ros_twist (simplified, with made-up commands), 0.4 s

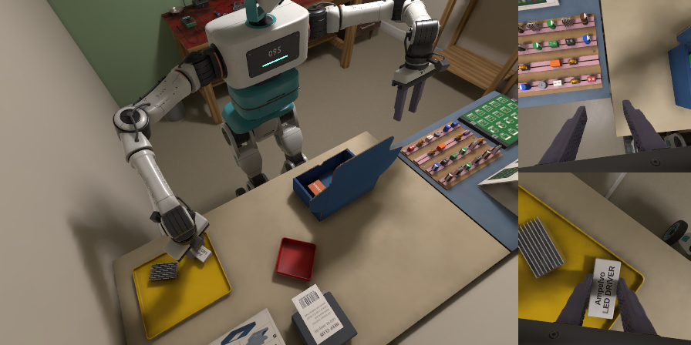R 467 -521 23, -16 -7 -98, -44 90 0, 39. L 484 308 172, 18 0 -98, 0 -100 0, 60. Base. Camera 868 -418 824, -55 22 -80, 50 86 -10

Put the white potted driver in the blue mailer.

right_twist: {linear: {x: 0.010, y: 0.141, z: 0.103}, angular: {x: 0.00, y: 0.00, z: 0.51}}
right_gripper: {position: 0.024}
left_twist: {linear: {x: 0.000, y: 0.000, z: 0.000}, angular: {x: 0.00, y: 0.00, z: 0.00}}
left_gripper: {position: 0.060}
cmd_vel: {linear: {x: 0.000, y: 0.000}, angular: {z: 0.000}}
